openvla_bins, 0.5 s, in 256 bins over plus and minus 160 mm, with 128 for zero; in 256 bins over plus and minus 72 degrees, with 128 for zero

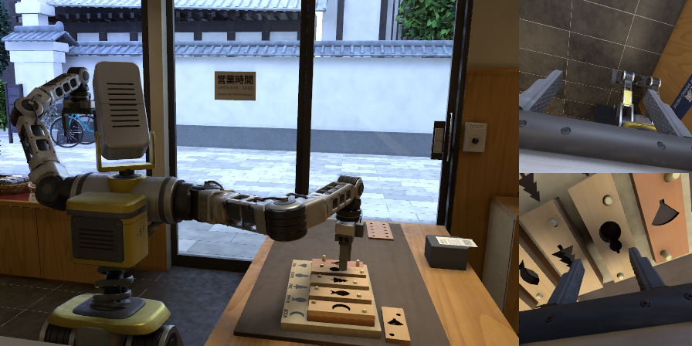R 236 243 1257, -2 98 19, 32 -17 93, 61. L -653 -144 1677, -2 98 19, 98 5 -18, 110. Base. Camera 1403, 2 -98 -19

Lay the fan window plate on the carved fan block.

162 139 71 126 195 141 130 128 128 128 128 128 128 255 128 128 128
